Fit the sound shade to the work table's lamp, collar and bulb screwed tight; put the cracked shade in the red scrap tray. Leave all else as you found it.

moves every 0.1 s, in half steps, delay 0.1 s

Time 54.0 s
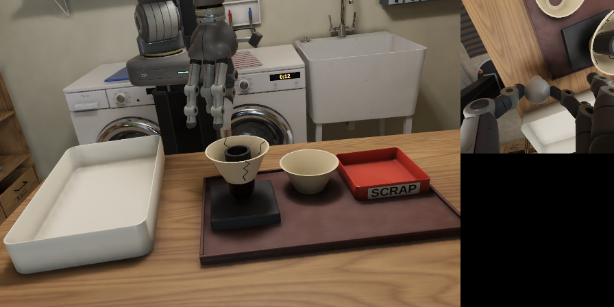C526 R487569454500600500457500410040t500467676i530595676m500530678r470595677e456441526

R498578513500534500500
R500580506500514500500
R500568503500504500500
R498548501
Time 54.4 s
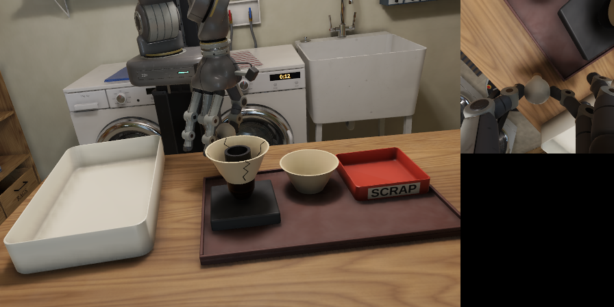C526 R487587457500600501438500422040t500467676i530595676m500530678r470595677e461445520

R500528500
R500516500
hold
hold
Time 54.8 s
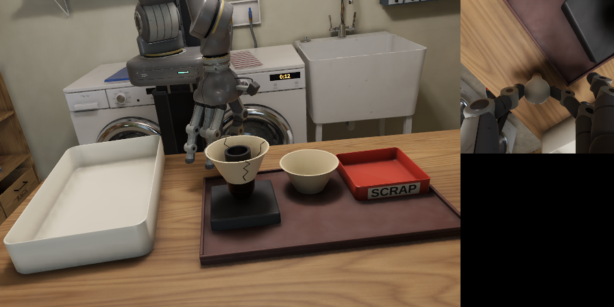C526 R487593457500600501438500422040t500467676i530595676m500530678r470595677e463448515

hold
Rt500513496m500479493
R500498500t500504499m500493498
Rt500499500m500501500
R500496500t500498500m500502500
Rt500497500m500503500
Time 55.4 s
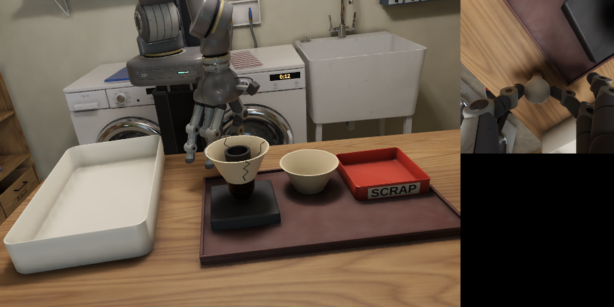C526 R487592457500600500438500422043t500465676i530595676m500532678r470595677e463448515

R500496500t500496500m500503500
R500488500t500492500i500515492m500508500r500514492
R500478500t500494500i500519489m500506500r500520488
R499460498500502500500i500518489r500520487
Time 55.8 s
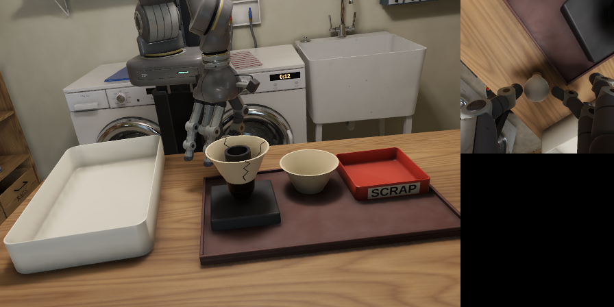C526 R487590456500600500438500422054t500460676i530603673m500538678r470602673e463447516

R499442496500508500500t500501500i500518486m500499500r500518486
R501432486500524500500t500505500i500511491m500492499r500510492
R505434475500542500500t500503500i500508493m500497500r500507494
R508446459500564500500t500505499i500502499m500493498r500502499
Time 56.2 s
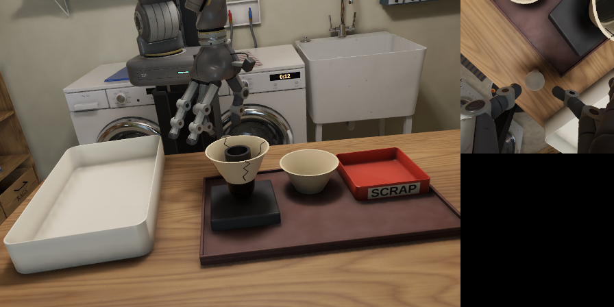C526 R487577454500600500428500430052t500461676i530622659m500536678r470622659e460443523

R508458448501584502500t500501500i500502499m500501500r500502499
R510470441501596502500
R511476436500604500500
R511480436499606498500
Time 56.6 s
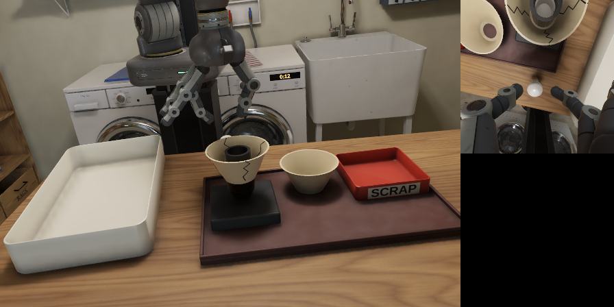C526 R489569443500600500401500489050t500462676i530625657m500535678r470625657e464444522

R510484434499604498500
R510490434500604500500
R511496433500606500500
R513500432498604501500
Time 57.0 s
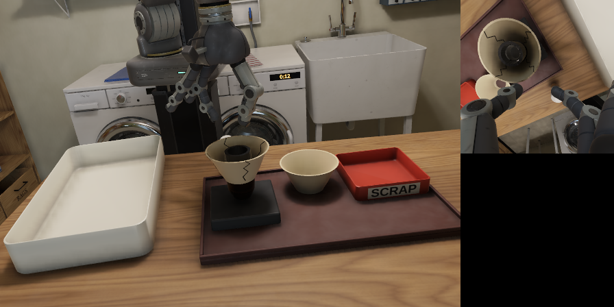C526 R491565428500600501424500565050t500462676i530625657m500536678r470625657e472451515

R511502433498602501500
R509502443497590500500
R507502452497574500500
R506502466499552498500
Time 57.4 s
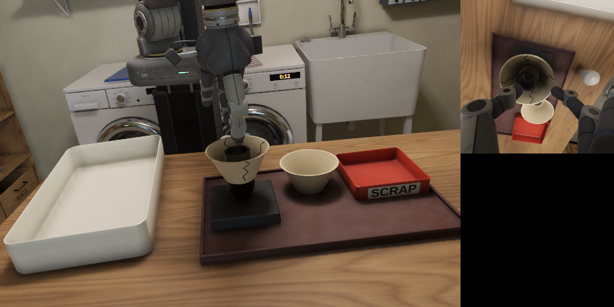C526 R494566415500600500486500599050t500462676i530625657m500536678r470625657e482462507

R503502479499532498500
R499500490498516501500
hold
hold
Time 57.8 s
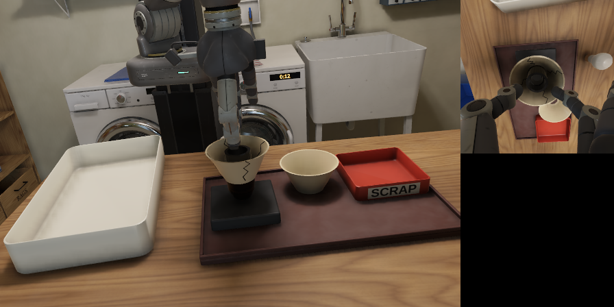C526 R495566410499600500508500600050t500462676i530625657m500536678r470625657e485467504

hold
R500508500
R500518500
R500530500e509512495
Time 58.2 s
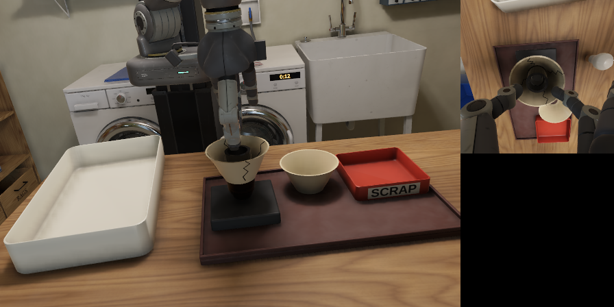C526 R495567410499600500508500600050t500462676i530625657m500536678r470625657e485467504

R500536500e517518496
R498530501e520518499
R498520501e516514500
R498512501e509508498
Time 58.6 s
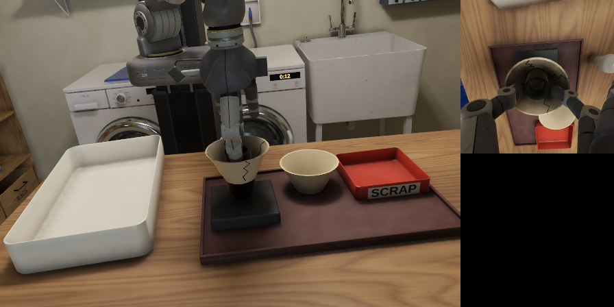C526 R495574411499600500508500600050t500462676i530625657m500536678r470625657e488470503

R499508498t500504500m500496500e503504497
Rt500507500m500494500e502502499
R500502500t500504499i500499501m500494499r500499501
Rt500508498i500496504m500486497r500496504
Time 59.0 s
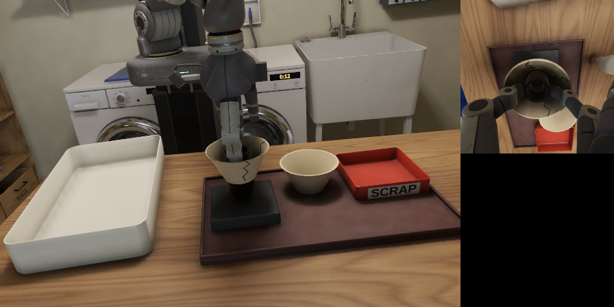C526 R494575410499600500508500600045t500465676i530625657m500533678r470625657e489472503

Rt500514496i500492507m500478493r500492506
Ri500491507m500478493r500492507
R500500500t500516496i500492507m500477493r500492506
R500500500500494500500i500492506r500492506
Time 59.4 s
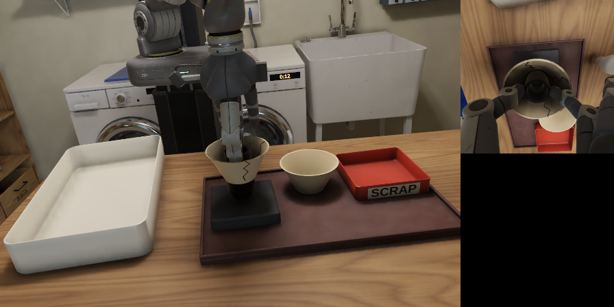C526 R494576410499600500508500600042t500466675i530616665m500531677r470617663e489472503

R500500500502470499500i500492505r500492505
R500500500502440499500i500492505
R500500500500414500500
R500500500500398500500i500494503r500504497
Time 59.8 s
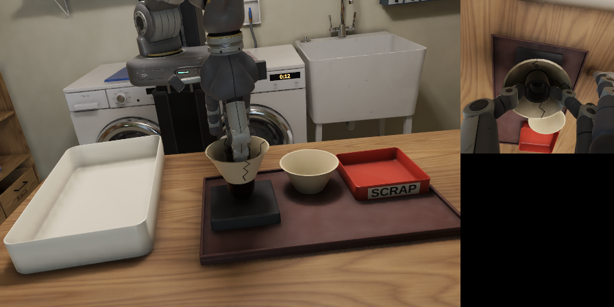C526 R494575410500600500476500597042t500466675i530606671m500532677r470604673e487471502

R500500500500392500500
R500498500500390500500i500494503r500505497
R500500500500390500500i500494503
R498500501502390499500
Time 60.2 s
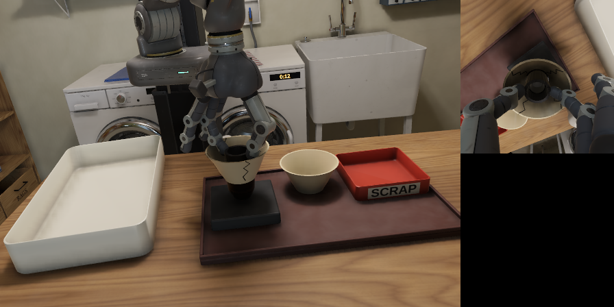C526 R494575410499600500412500548042t500466675i530600674m500532677r470604673e480467500

R498498501502392499500
R500500500500392500500i500497501
R500500500500390500500
R498498501500390500500
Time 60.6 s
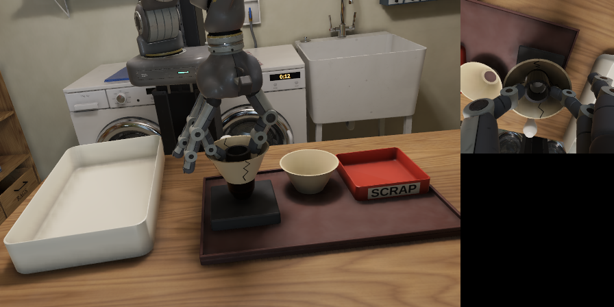C526 R495575410500600500406500467042t500467675i530595676m500532677r470607671e472465497

R498498501500390500500
R500498500500392500500
R500498500500392500500
R500498500500394500500
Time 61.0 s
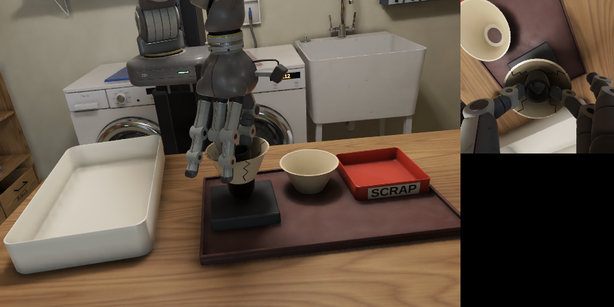C526 R495575410500600500461500408042t500467675i530594676m500532678r470607671e466464495

R500498500500394500500
R500498500500396500500
R500498500500396500500
R500498500501396502500
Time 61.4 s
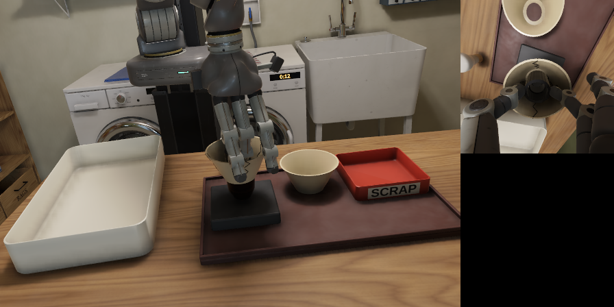C526 R494575410500600499540499408042t500467675i530594676m500532678r470607671e459464493

R500498500501396502500
R500498500500396500500
R500498500500396500500
R500498500500394500500
